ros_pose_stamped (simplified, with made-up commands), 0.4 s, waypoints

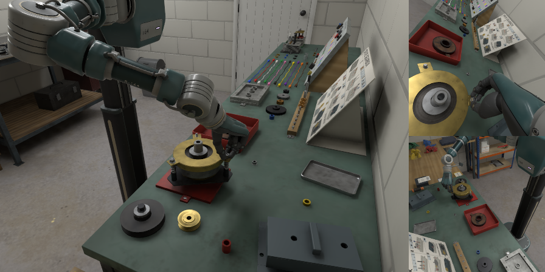R 506 -275 120, -1 0 -100, 47 88 -1, 5, tips 14 36 124, 24 57 125, 6 56 125, -10 41 57, -22 41 51. Base. Camera 713 -848 534, -37 78 -51, 91 42 -2
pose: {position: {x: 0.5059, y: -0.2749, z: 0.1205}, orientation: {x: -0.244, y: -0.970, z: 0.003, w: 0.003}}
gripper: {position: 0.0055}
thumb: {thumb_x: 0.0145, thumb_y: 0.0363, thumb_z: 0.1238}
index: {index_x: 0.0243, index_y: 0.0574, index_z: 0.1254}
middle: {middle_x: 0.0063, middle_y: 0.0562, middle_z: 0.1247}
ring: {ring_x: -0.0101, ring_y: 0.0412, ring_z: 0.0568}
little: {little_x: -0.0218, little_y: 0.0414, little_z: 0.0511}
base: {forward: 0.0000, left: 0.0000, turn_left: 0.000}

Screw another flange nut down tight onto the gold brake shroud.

pose: {position: {x: 0.5049, y: -0.2743, z: 0.1209}, orientation: {x: -0.457, y: -0.889, z: 0.002, w: 0.002}}
gripper: {position: 0.0000}
thumb: {thumb_x: 0.0176, thumb_y: 0.0463, thumb_z: 0.1208}
index: {index_x: 0.0226, index_y: 0.0505, index_z: 0.1231}
middle: {middle_x: 0.0057, middle_y: 0.0517, middle_z: 0.1235}
ring: {ring_x: -0.0100, ring_y: 0.0435, ring_z: 0.0555}
little: {little_x: -0.0213, little_y: 0.0409, little_z: 0.0515}
base: {forward: -0.0001, left: 0.0000, turn_left: 0.000}
